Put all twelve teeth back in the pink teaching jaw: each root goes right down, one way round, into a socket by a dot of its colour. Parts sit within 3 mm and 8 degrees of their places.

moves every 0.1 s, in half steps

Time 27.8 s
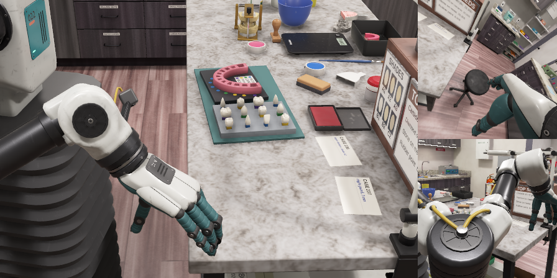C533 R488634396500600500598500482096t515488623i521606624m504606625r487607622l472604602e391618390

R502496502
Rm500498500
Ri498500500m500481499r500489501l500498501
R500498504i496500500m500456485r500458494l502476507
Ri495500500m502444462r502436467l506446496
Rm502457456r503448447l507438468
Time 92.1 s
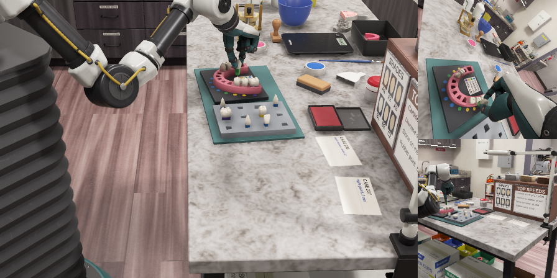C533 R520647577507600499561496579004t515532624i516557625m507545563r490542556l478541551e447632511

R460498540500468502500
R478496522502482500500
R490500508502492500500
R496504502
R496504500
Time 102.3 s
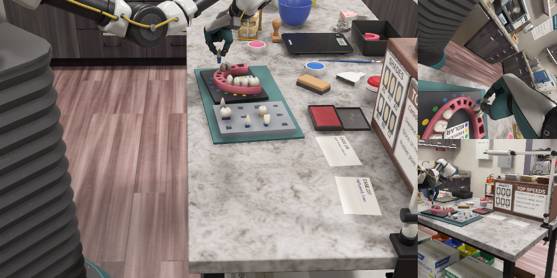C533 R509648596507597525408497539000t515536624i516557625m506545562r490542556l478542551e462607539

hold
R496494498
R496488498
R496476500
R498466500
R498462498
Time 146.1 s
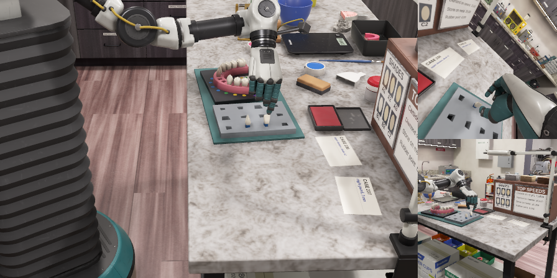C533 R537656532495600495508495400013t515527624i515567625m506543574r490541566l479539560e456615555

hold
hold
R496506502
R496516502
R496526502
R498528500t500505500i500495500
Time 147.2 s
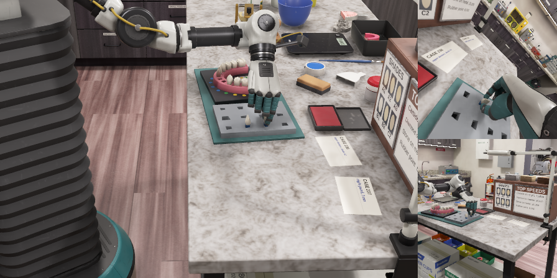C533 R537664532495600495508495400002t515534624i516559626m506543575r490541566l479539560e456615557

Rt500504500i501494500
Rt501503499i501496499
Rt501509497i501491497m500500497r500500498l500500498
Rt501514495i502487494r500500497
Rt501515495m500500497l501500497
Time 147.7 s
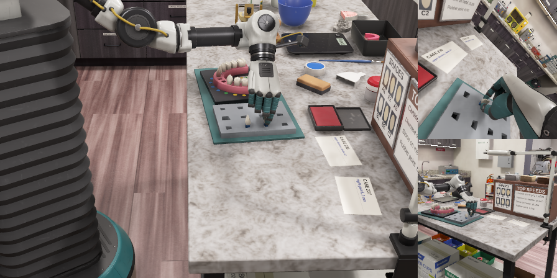C533 R537664532495600495508495400000t515535624i516557625m506543572r490540564l479539558e456615557

Rt502516495i503486495m500500497r500500497l501501497
R496494502m500500497r500500497
R496490500m500500497l501500498
R496478500t502514495i502485494m500500497r500500497l500500498
R498462500
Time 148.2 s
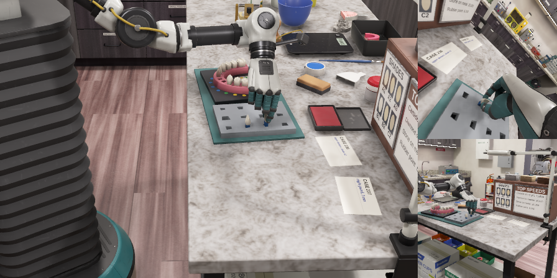C533 R537662532495600495508495400000t515536624i518557626m506544568r490540560l479540555e456615557

R496446500m500500497r500501497l500500498
R496432500
R492432508500494500500t503515495m500500497r500501498l500501498
R488442520500482500500
R476464538500464500500
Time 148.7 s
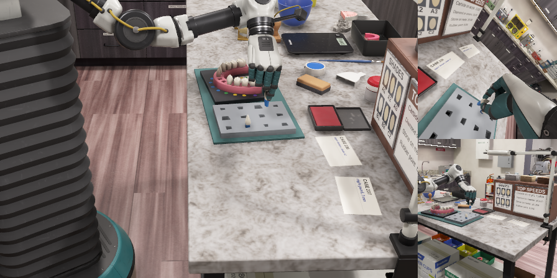C533 R536648535496600495517495402000t515535624i518557626m506544564r490541557l478541552e455616554

R466484558500446502500m500501498r499501499l500501499
R458494574500430502500
R456496584500420500500
R452498590502414500500
R450498592502412500500
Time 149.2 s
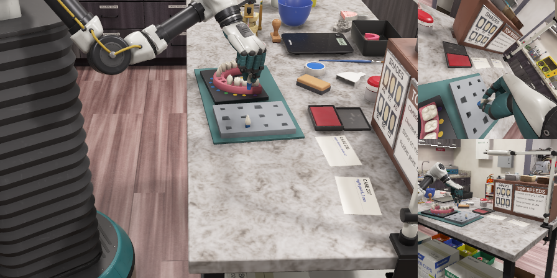C533 R526647555500600493575496434000t515535624i518557626m506545562r490542556l478541551e440630549

R450498594502410502500
R450496594500410502500
R452496594502410500500t504515495r500501499
R452496590502412500500
R458498582502422502500
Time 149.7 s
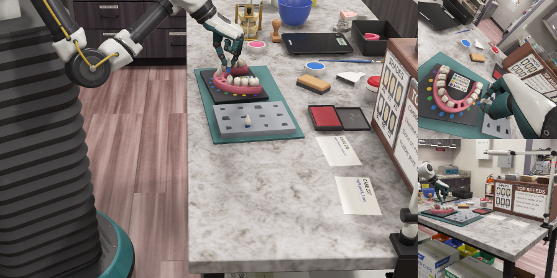C533 R514647578504600494600496506000t516535624i518556626m506545562r490543556l478542551e426638547

R466498568502436502500
R476498550502452500500
R484500530502472500500
R492500514500488502500
R496502506500496502500
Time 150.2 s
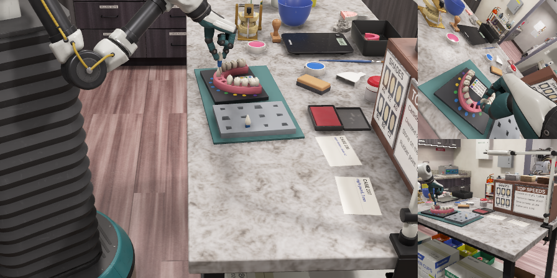C533 R510647587505600496593497536000t516535624i518556626m506545562r490543556l478542551e424639547

R500504504
hold
hold
hold
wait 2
R498498502t504515495i500486495
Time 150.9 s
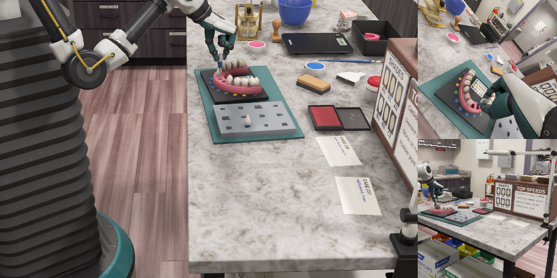C533 R510648587505600496593497536000t516535624i518556626m506545562r490543556l478542551e424639547

hold
hold
hold
R498506500502502498500
R498516500502504496500
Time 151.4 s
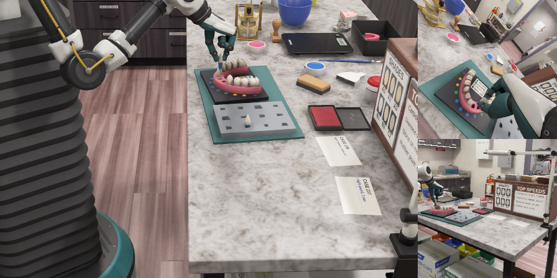C533 R510649587505600497594496535000t519536624i516557626m506545562r490543556l478542551e423639547

R496526498502504496500t499514495
R496528500
R498526500500502498500
R500518502
R498512502
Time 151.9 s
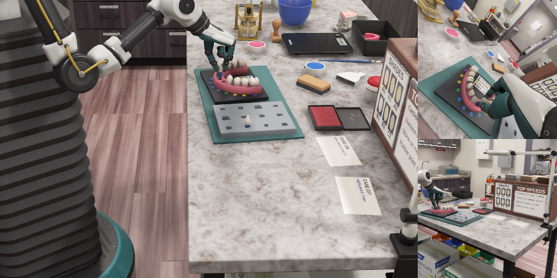C533 R510656587507600497594494533000t518536624i516557626m506545562r490543556l478542551e419641547

R498508502
R498504502
R498500502
Rt499514495i503485494
hold
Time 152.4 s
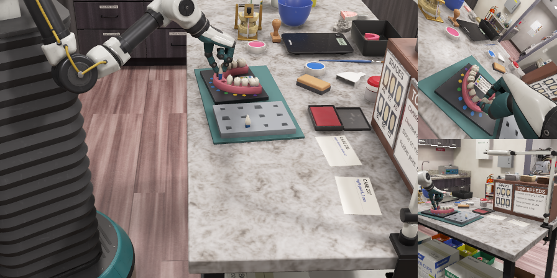C533 R510657587507600497594494533000t518536624i516557626m506545562r490543556l478542551e418641547

hold
R498502502500502500500t499520492i503478490m500500501
R498508502t500524490i504475488
R498516502500502500500i503474488
R498522502t504524490i501474487
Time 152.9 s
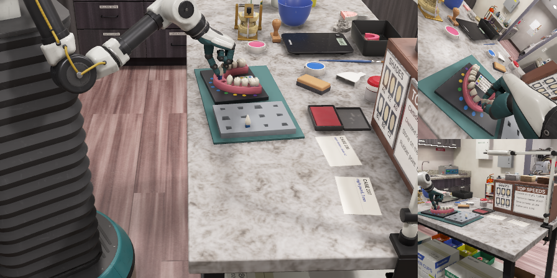C533 R510658587507600497595494532000t513537624i518556626m506545563r490543556l478542551e417642547

R498528500t507524490i503475488
R498528498
R500524498
R500518500
hold
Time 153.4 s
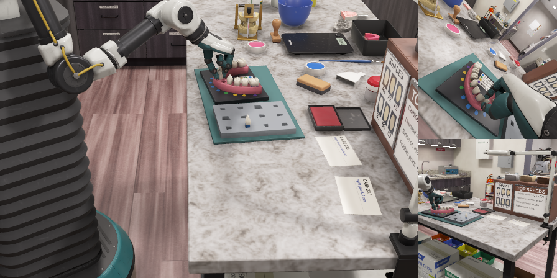C533 R509662587508600498595493532000t514536624i516557626m506545563r490543556l478542551e416642547

hold
R500510500498498502500t503513496i502487495
R500502502t501500500i500499500
R500498502t500498500i500502500
R498494502500498500500t500496500i500504500
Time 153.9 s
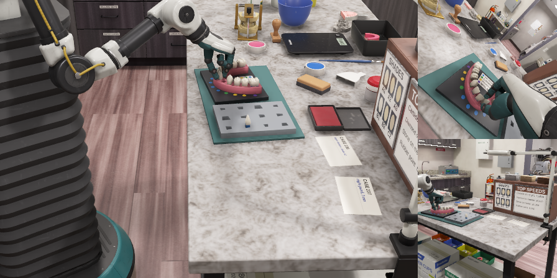C533 R510662587507600497594494533003t514534624i516558626m506545563r490543556l478542551e416642547

R498488502t500492500i499509500m500500502r500499502l500499501
R498476500t501492500i499509500m500499505r500498506l500499504
R498460500t501495500i499506500m500499504r500499504l500499503
R500452496498502500500t501499500m500499507r500497504l501499505
R508462474492504498500i499500500r500499505
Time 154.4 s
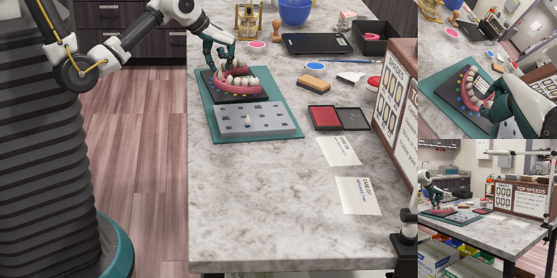C533 R510654586507600496594494533013t515527624i515567626m506543570r490540561l478540556e419641546

R516478446486508496500m500500505l500500503
R524492412478512492500l500500502
R532498386474516490500m500500502r500500502
R536498374470516490500
R538498372468518492500r500500501l501500501
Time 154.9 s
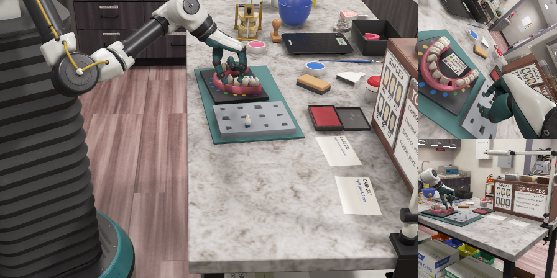C533 R518653559512596474597494523013t515527624i515567626m506543574r490540566l478540558e423634529

R536498378468518492500m500501501
R534498386470516492500
R528500406476512494500l500499501
R520504430482510496500
R512508458488506498500
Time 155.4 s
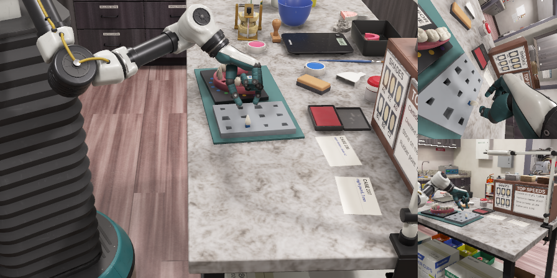C533 R525654533512588453599493512013t515527624i515567626m507544574r490540566l478539560e426625515

R506510480492502498500
R500510496
R498508502
R498502502
hold
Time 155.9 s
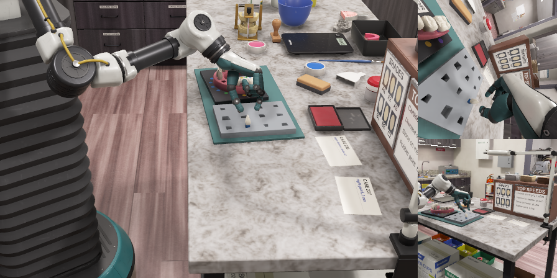C533 R525656531512586451599493512013t515527624i515567626m507544574r490540566l478539560e425626515

hold
R500506502500502500500
R500518504
R500528504
R500530502t500505500i501493500
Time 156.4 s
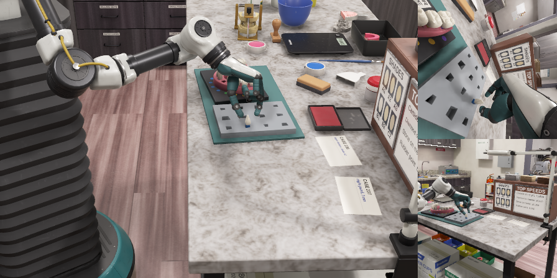C533 R526661531511586451599493511013t515527624i515567626m507544574r490540566l478539560e424628518

R498524502
R498516502i501493499
R498508502t500504500i501493500
R498504502t500504500
Rt500504500i500495500
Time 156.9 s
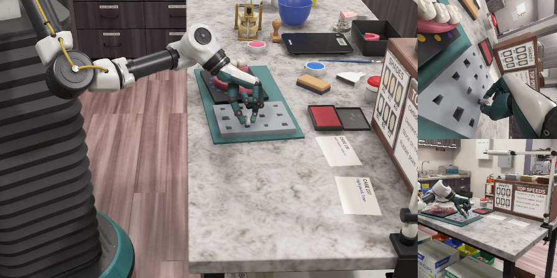C533 R526664531512586451599493511002t515533624i516558626m506544574r490540566l478539560e423630520

Rt500501500i500496499
Rt501506498i501491497m500500498r500501499l501500498
Rt502512496i503486495m500500497r500500497
Rt502514495i503485494m500500497l501501497
Rt502515495i503484494m500500497r500500497
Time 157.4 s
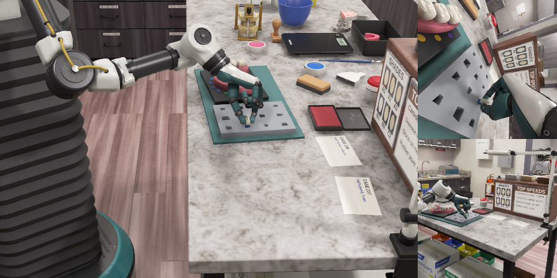C533 R526664531512586451599493511000t515535624i517556626m506544572r490540563l479539557e423630520

Rm500500497r500500497l501501497
R498496502m500500497r500500497
R498494502m500500497r500500497l500500498
R498482502m500500497r500500497l500500498
R498464502
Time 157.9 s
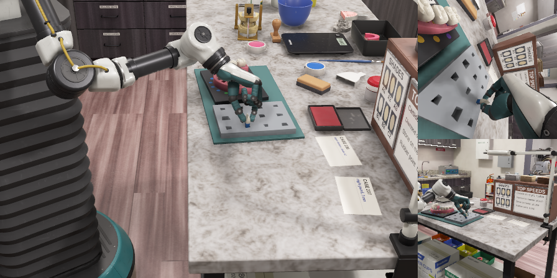C533 R526663531512586451599493511000t515535624i517556626m507544567r490540559l479540554e423629519

R498444502m500500497r500501497l500501498
R500430502
R496432512500498500500
R492446528500492502500m500501498r500501499l500501499
R482464560500480502500
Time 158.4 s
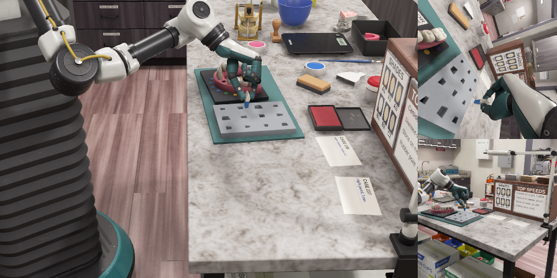C533 R525648535513586452599493515001t515535624i517556626m507545564r490541557l478541552e427624515

R472482596500466500500
R462494620500458500500t503514495r499501499l500500499
R460498634500454502500
R462496632500454502500
R462498630500454500500
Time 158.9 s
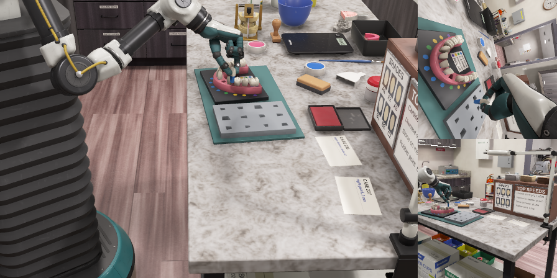C533 R516647567530587460586494551001t516534624i517556626m507545563r490542556l478542551e421637534

R466498610500460500500
R472498588500466500500
R482498560500476500500
R490500534
R496502514500496502500
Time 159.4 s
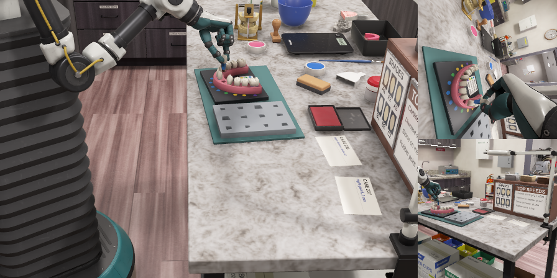C533 R512647584538586467573494568001t516534624i517556626m507545563r489542556l478542551e415643552

R498504504
R498504502
R498502500502500500500
hold
hold
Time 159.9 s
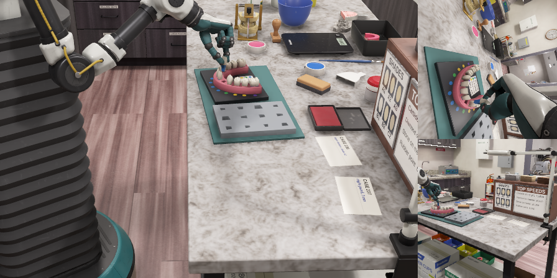C533 R512649584537587468573494569001t516534624i517556626m507545563r489542556l478542551e415643552

R498496502
R498498502
R498504502502504498500
R498514500504506498500
R500524500504506498500
R500528500
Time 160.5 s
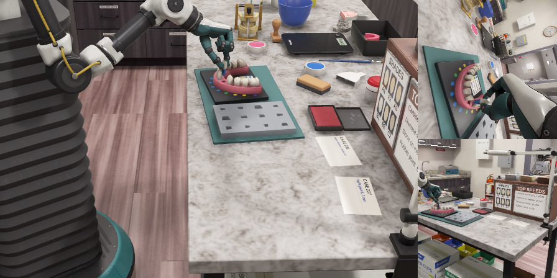C533 R512652584537587468575492566001t516534624i517556626m507545563r489542556l478542551e413643552

R498524500t503514496r500501500
R498518502
R498512502
R498508502
R498504500500502500500
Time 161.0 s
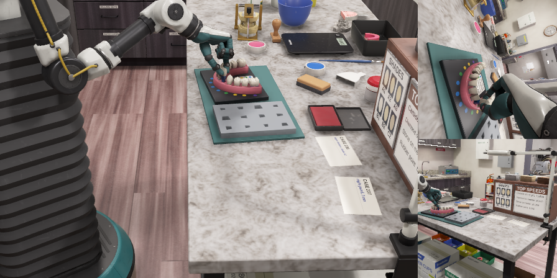C533 R512657584537587468575492566001t516534624i517555626m507545563r490543556l478542551e411644551

hold
hold
Rt504515495i501485494
hold
R498500502t504522492i503479491
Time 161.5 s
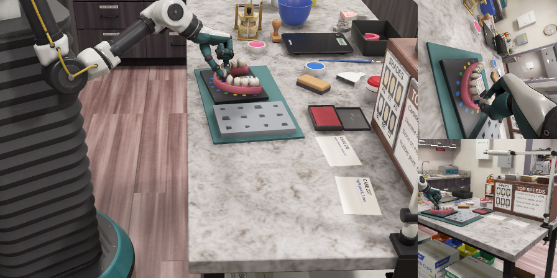C533 R512657584537587468575492565001t517534624i516555626m507545563r490543556l478542551e411644552

R498504502500502500500t503525490i505476489
R498512502t503526489i505475488
R500520502500502500500
R500526502
R498528502
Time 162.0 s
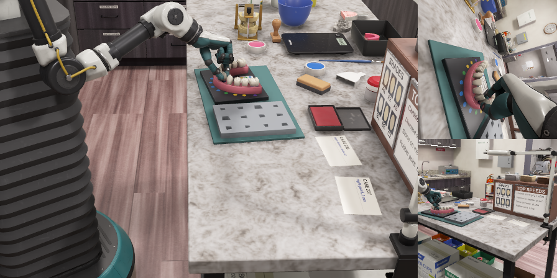C533 R512661584537587468576492564000t516535624i516555626m507545563r490543556l478542551e409644552

R498524502
R498518502
R498518502
hold
R500518502
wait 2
R498510502500498504500t503513496i503486495
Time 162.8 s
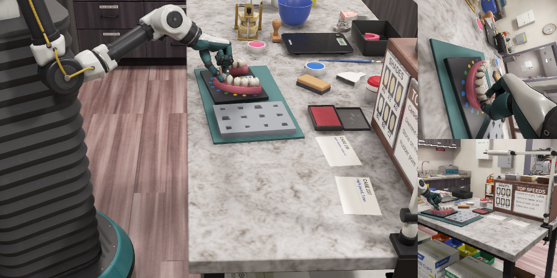C533 R512662584538587468576491564000t515535624i516555626m507545563r490543556l478542551e409645552

R498502502500496504500t501500500i500499500
R500498502t500498500i500502500
R498494502t500496500i499504500
R498484502t500491500i499510499m500500502r500499502l500499501
R498470502t500491500i499511499m500501504r500500504l501497503
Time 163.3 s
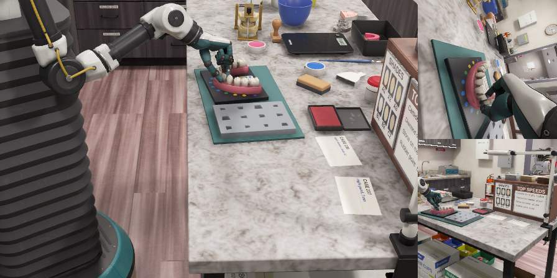C533 R512661584537588468575492565007t515531624i516560626m507545563r490543556l478541551e409644551

R500446502t500496500i499507499m500500505r500499504l501498505
R500426502t500497500i499505500m500499508r500498507
R500414502502500508500t500496500i500505500
R500414502506502516500i500504500m500499504r500499504l500501503
R502428500508502520500m500500502r500500502
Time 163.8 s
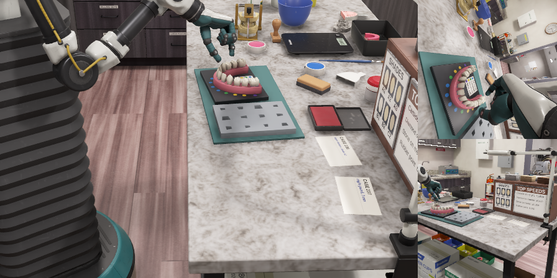C533 R512643584532590470576495565020t515523624i515571625m507544572r490540564l478539556e420641552

R502446500506502520500m500500502r500500502l500500502
R500468500504500514500
R498486502l501500501
R498498502502500502500l501500501
R498502502
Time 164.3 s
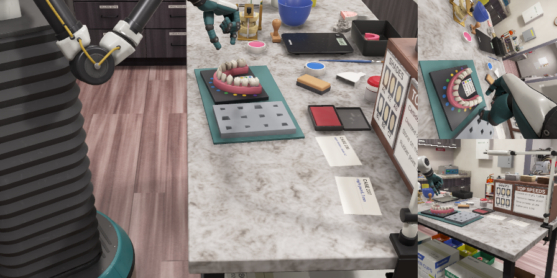C533 R512637584523594474576500564022t515521624i515572625m507544574r490540566l479540559e428637550

R498504500
hold
R498498502
hold
hold
